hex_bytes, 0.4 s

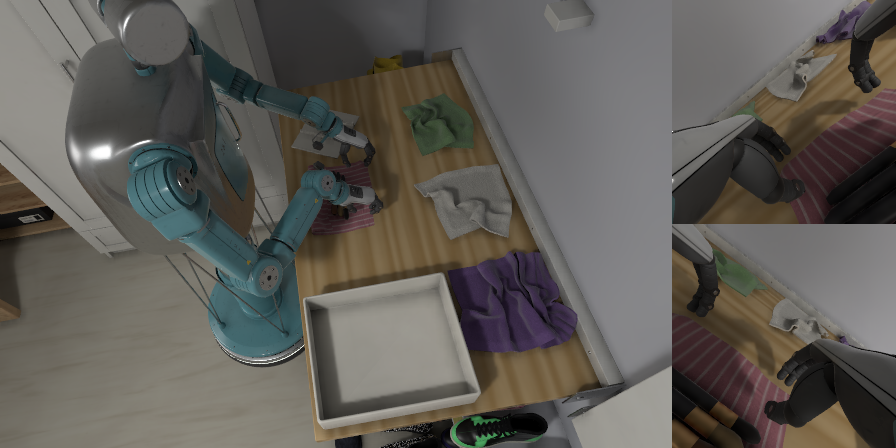R -38 1094 752, -1 99 12, 100 0 6, 35, tips 15 23 124, 21 72 125, 4 73 125. L -49 1094 927, 0 99 -11, -100 0 -6, 40, tips 15 -19 124, 21 -74 125, 4 -74 126. Base. Camera 1915, -9 84 54, 99 11 0

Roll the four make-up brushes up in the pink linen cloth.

7E180F8A18027D6800AEC8008008008008008008007F48027CE7DD8A47F97CC7E3AF18017D47FA7FF81E7F98008277F5800800800
